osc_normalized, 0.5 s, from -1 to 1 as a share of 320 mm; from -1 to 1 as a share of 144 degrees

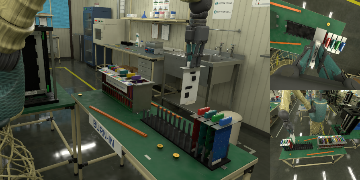R 696 -607 377, 0 -1 -100, -18 -98 1, 12. Base. Camera -85 -1080 538, 65 69 -32, 73 -68 4

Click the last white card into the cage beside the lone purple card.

[0.094, 0.424, 0.119, 0.000, 0.000, 0.000, 1.00, 0.000, 0.000, 0.000]
